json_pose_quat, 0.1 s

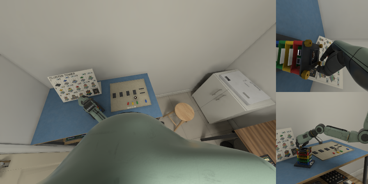R 589 359 156, 71 -14 -70, 19 98 0, 11, tips 19 35 149, 21 78 150, 8 53 89, -13 48 80. Base. Camera 97 -13 941, 52 -11 -85, -20 -98 0
{"arm": {"position": [0.589, 0.359, 0.156], "rotation": [0.388, 0.089, 0.916, -0.037], "gripper": 0.011, "thumb": [0.019, 0.035, 0.149], "index": [0.021, 0.078, 0.150], "middle": [0.008, 0.053, 0.089], "ring": [-0.013, 0.048, 0.080]}, "base": [0.000, 0.000, 0.000]}

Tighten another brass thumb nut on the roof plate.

{"arm": {"position": [0.589, 0.356, 0.156], "rotation": [0.390, 0.025, 0.920, -0.010], "thumb": [0.019, 0.034, 0.149], "ring": [-0.013, 0.048, 0.079]}}
